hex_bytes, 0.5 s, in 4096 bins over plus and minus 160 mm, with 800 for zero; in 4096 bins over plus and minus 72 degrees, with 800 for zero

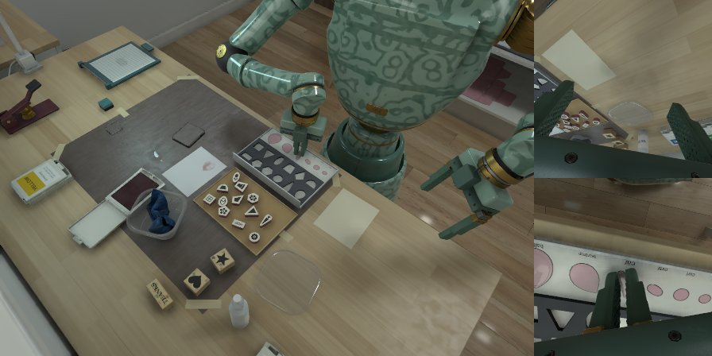R 107 737 657, 0 100 -1, 95 0 -30, 8. L 344 576 366, -41 91 -2, 5 0 -100, 100. Base. Camera 753, 2 80 60, 100 -2 0

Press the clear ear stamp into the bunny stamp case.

7FF7FF7F9800800800E4480080080080080080016C800800800
